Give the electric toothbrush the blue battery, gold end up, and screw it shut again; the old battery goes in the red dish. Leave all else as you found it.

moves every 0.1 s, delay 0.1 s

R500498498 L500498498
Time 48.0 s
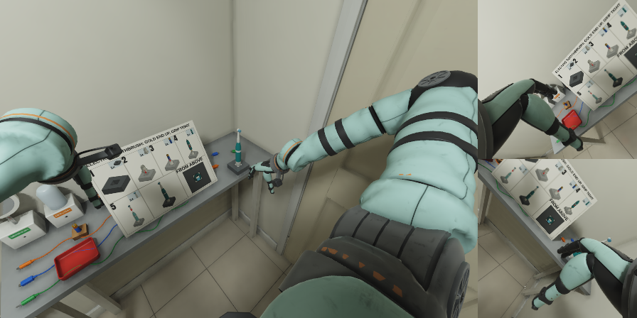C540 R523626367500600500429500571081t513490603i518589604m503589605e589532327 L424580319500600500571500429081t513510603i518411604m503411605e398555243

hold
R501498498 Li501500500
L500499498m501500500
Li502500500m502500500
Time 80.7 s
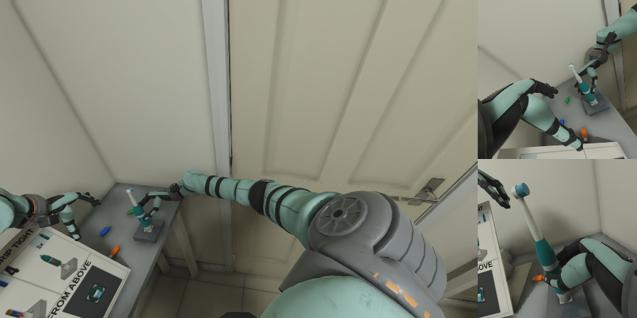C540 R423642345454544423414500552021t513524604i517557605m503558605e522600331 L406610321517599502512500401081t513510603i520411604m505411605e395583225

R501499498500503500500t500499500i500502500m500502500
R502499498499511500500t500499500i500502500m500503500
R503498497499520501500t500498500i500503500m500503500
R504499497499526501500t500495500i500505500m500504500
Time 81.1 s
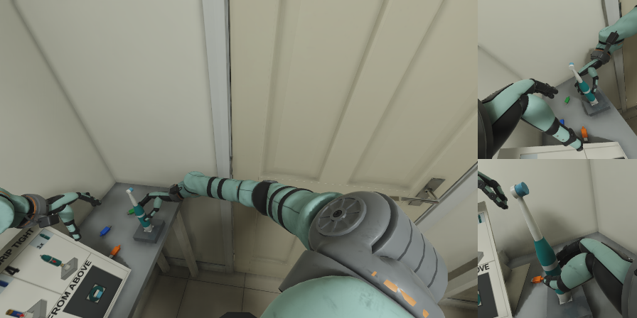C540 R423643346445544429421500561026t513521604i517559605m503560605e530603331 L406610321517598502512500401081t513510603i520411604m505411605e395583225

R502497495499530502500t500495500i500504500m500502500
R500495493499532503500i500501500e503465526
R502496494500535503500e489469521
R504501497500539500500e485495502
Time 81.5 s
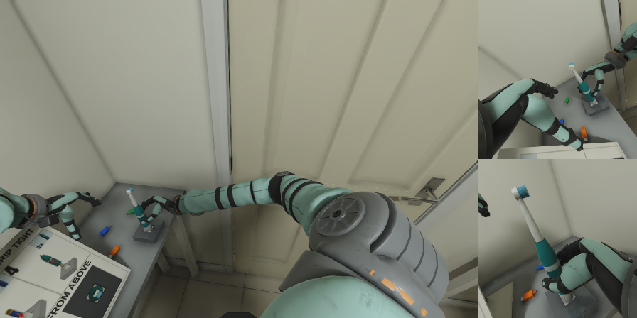C540 R422641345418540460456499590034t513516604i517563605m503563605e534593339 L406610321517599502512500401081t513510603i520411604m505411605e394583226

R502502496500541499500
R500500493500541499500
R499499493500541499500
R498499493500541498500i501500500
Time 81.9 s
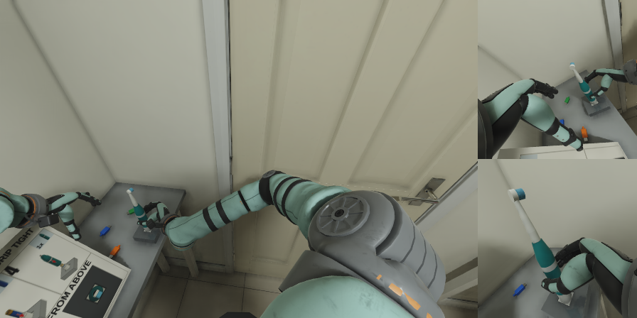C540 R424642345410541513514500599034t513516604i517562605m503563605e523601331 L406610321517599502512500401081t513510603i520411604m505411605e395583225

R497499493499542498500e444511463
R496499494499540498500e442501463
R496499495499533498500e447493467
R498499496499524498500e461490474
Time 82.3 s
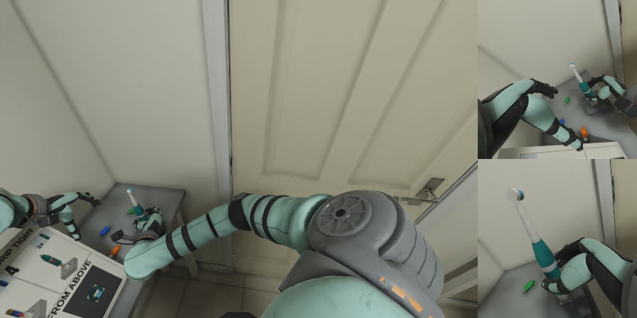C540 R423642344432542560566500575034t513516604i518562605m503563605e501602317 L406610321517599502512500401081t513510603i520411604m505411605e395583226

R500498497499512499500
hold
hold
R501498500
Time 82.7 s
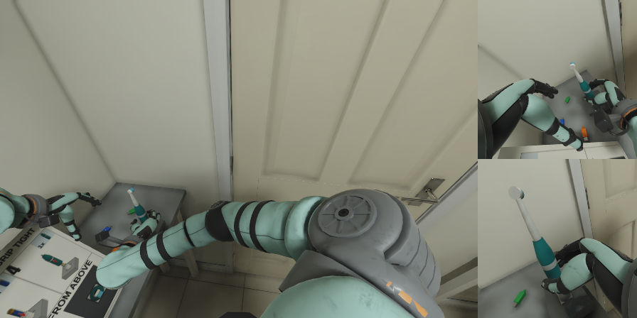C540 R423643344443544569577500564034t513516604i518562605m503563605e497601314 L406610321517598502512500401081t513510603i520411604m505411605e395583226

Rt500504500i500495500m500496500
R500498500t500510500m500490500
Rt500510500i500495500
Rt500504500i500495500m500495500
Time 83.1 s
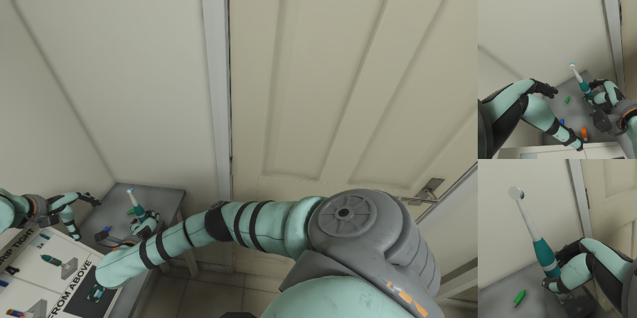C540 R423643344443544569577500564024t513521604i518558605m503557605e496601314 L406610321517598502512500401081t513510603i520411604m505411605e395583226

Ri500498499m501498499
R502498500500499500500t501512497i499492498m501495498
R502498500500495500500t502523492i499487496m501492497
R502498501500486500500t503528489i499484494m500491496
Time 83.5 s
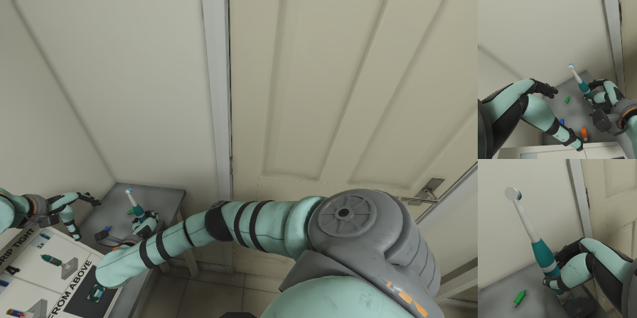C540 R423643344442544568576500565022t513521605i518556605m504556605e498601315 L406610321517598502512500401081t513510603i520411604m505411605e395583226

R503499503500476500500m500490496
R504498504500467500500i499483494m500489496e546502533
R505498505500462501500e551494536
R504499505500460501500e550488533
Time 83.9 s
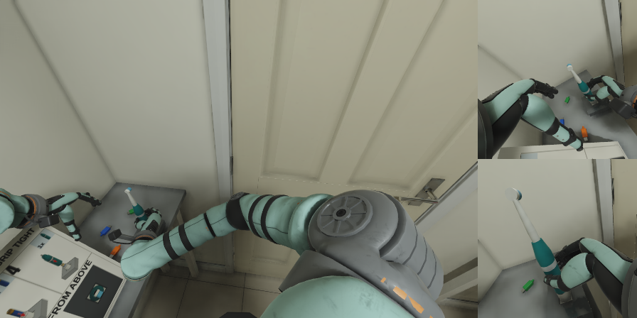C540 R423642345420544541545499589020t513523604i517556605m503556605e516602328 L406610321517598502512500401081t513510603i520411604m505411605e395583226

R502498504500459500500e545482529
R501498504500458500500e537478526
R500498504500458501500e528478520
R499497504499459501500e520488511
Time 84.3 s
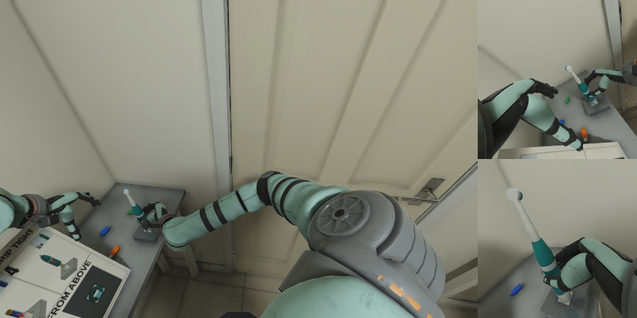C540 R423642345411544488486499599020t513523604i517556605m503556605e531593339 L406610321517599502512500401081t513510603i520411604m505411605e395583225

R498497503499459500500e514510495
R499499504500461499500
R502501505500465498500
R502501503500470499500
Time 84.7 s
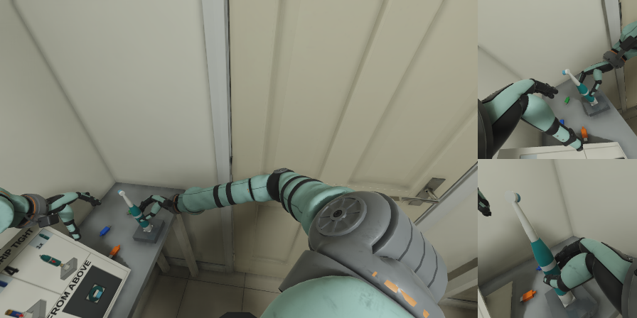C540 R422642345433544440433500575020t514523604i517556605m503556605e532601333 L406610321517599502512500401081t513510603i520411604m505411605e395583225

R499499500500475501500
R499499499500485500500
Rt501526490m501490497
R501498498
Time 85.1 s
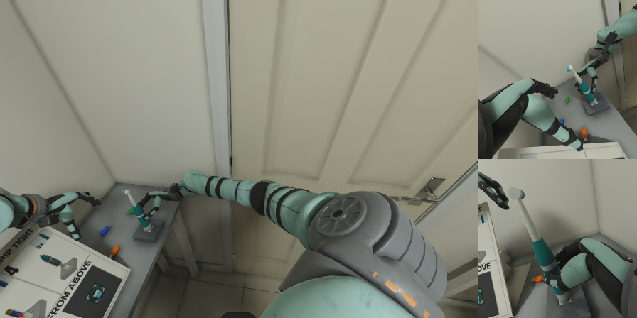C540 R423642346454544423414500551020t514523604i517556605m503556605e522601331 L406610321517599502512500401081t513510603i520411604m505411605e395583225

hold
Rt500520493i500487496m500493497
Rt500507498i500496499m500497499
Rt501499500i500501500m500501500
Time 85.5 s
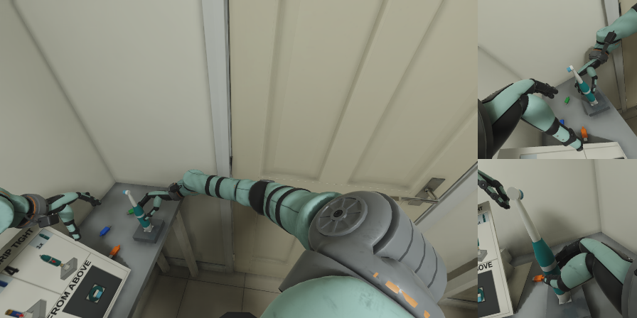C540 R423642346454544423414500551021t513523604i518556605m503556605e522601331 L406610321517599502512500401081t513510603i520411604m505411605e395583225

R500499498500501500500t501499500
R501499498500503500500t500499500i500502500m500502500
R502499498499511501500t500499500i500502500m500502500
R503499498499520501500t500494500i500506500m500506500
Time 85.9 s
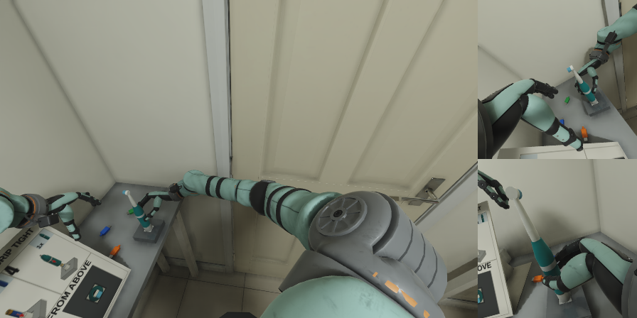C540 R423642346451544425417500555025t514520604i518558605m503558605e526602331 L406610321517598502512500401081t513510603i520411604m505411605e395583225

R503498497499527501500t499495500i500506500
R502496494499531503500t499497500i500503500m500503500
R502495493499534504500e507472522
R503497495499537504500i500499500e493479514
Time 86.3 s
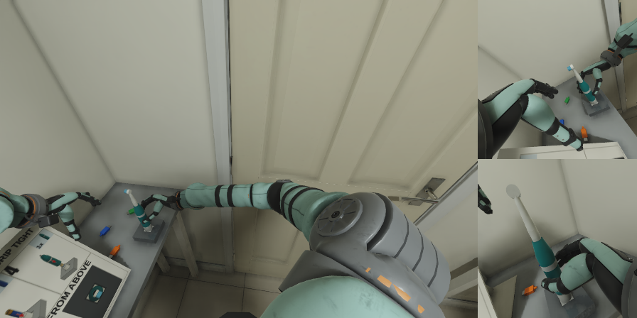C540 R422642345423541451446499584035t513516604i518563605m503563605e536597337 L406610321517599502512500401081t513510603i520411604m505411605e395583225

R503502496499540501500
R501501494499541500500
R500500493500541499500
R498499493500541498500
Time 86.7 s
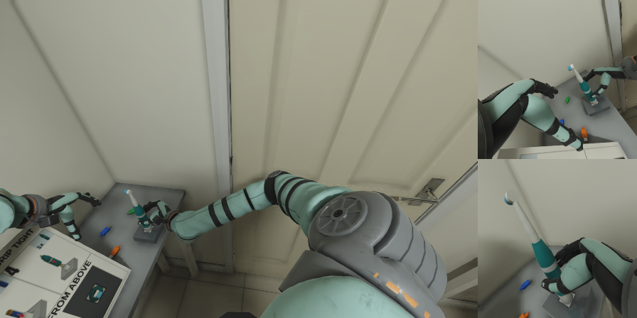C540 R424642345408539502502500600034t513516604i518563605m503563605e528601332 L406610321517599502512500401081t513510603i520411604m505411605e395583225

R497499494499541498500e450517467
R497499494499542497500e442508464
R496499494498538497500e443500464
R496499494498532497500e449492469
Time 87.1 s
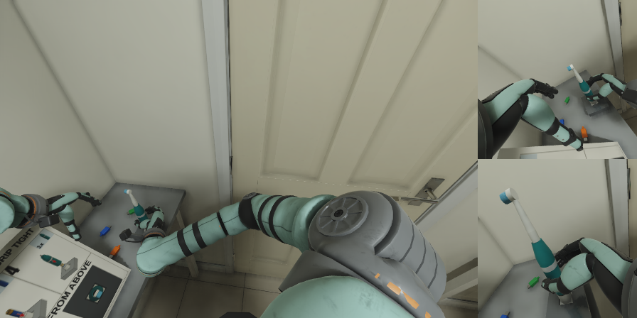C540 R423642345426541553558500582034t513516604i518563605m503563605e507605318 L406610321517599502512500401081t513510603i520411604m505411605e395583226

R498498496499522498500e463490478
R500498498499510499500
hold
hold
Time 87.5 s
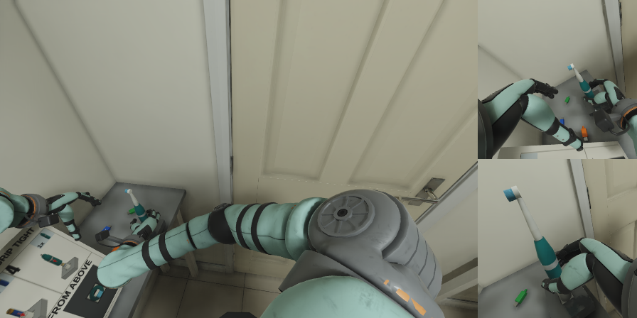C540 R423642344442543569577500564034t513516604i518563605m503563605e498603313 L406610321517598502512500401081t513510603i520411604m505411605e396583226

hold
hold
Rt500503500i500498500m500497500
R501498498t500508500i500492500m500491500
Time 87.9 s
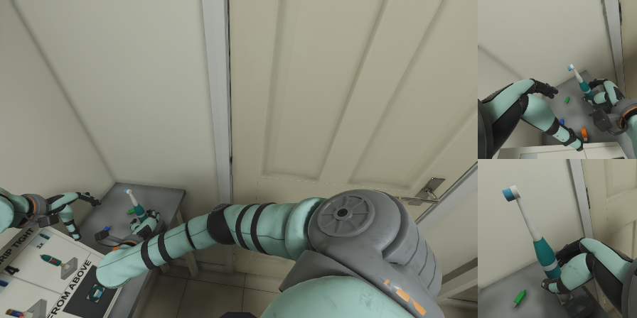C540 R423642344442544569577500564034t513516604i518563605m503563605e497603313 L406610321517599502512500401081t513510603i520411604m505411605e395583226

Rt500502500i500498500m500499500
Rt501510498i500494499m500497499
R502498500500499500500t501518495i500491497m500496498
R502498500500497500500t502527491i499483495m501490497
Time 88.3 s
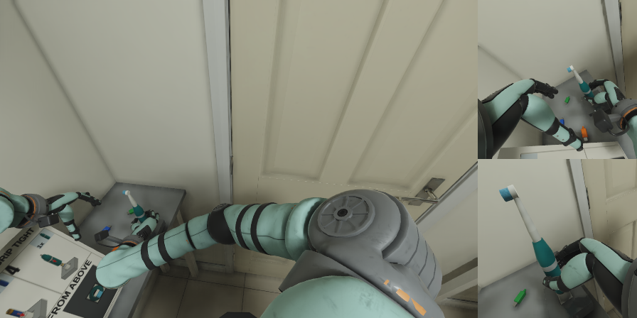C540 R423642344442544569576500564024t513522604i518558605m503559605e498603313 L406610321517598502512500401081t513510603i520411604m505411605e395583226

R502499501500489500500t502524491
R503499502500479500500i499483495m501490497
R504498503500470500500e544503529
R504498505500463500500i500483494e550497534
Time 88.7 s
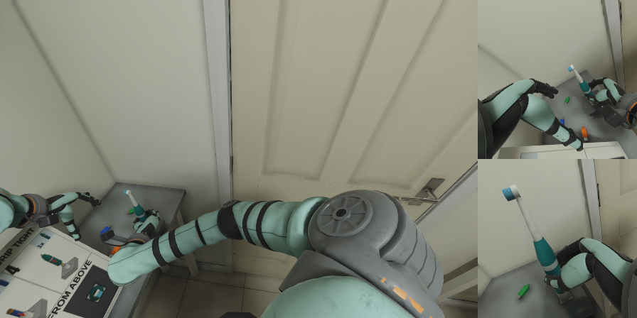C540 R423642344428544554560500580021t513524604i517557605m504558605e511605322 L406610321517598502512500401081t513510603i520411604m505411605e395583226

R504499505500460501500t503524491e551490534
R503499504500459501500e547483532
R502498504500459500500e538477528
R501498504500458500500
